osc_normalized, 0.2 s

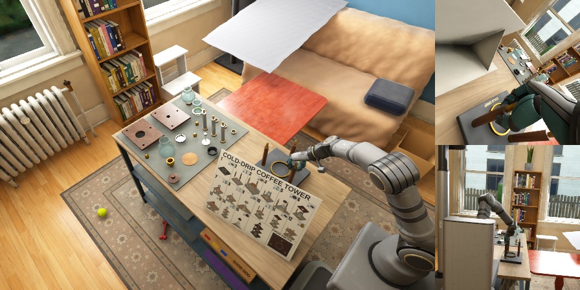R 509 -119 152, -1 0 -100, 95 30 -1, 13, tips 12 24 104, 18 51 105, 3 48 105. Base. Camera 284 579 1063, 46 -47 -75, -72 -70 -1

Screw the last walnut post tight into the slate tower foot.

[-0.001, -0.004, -0.004, 0.005, 0.002, -0.620, 1.00, 0.000, 0.000, 0.000, 0.000, 0.000, 0.000, 0.000, 0.000, 0.000, 0.000, 0.000, 0.000]
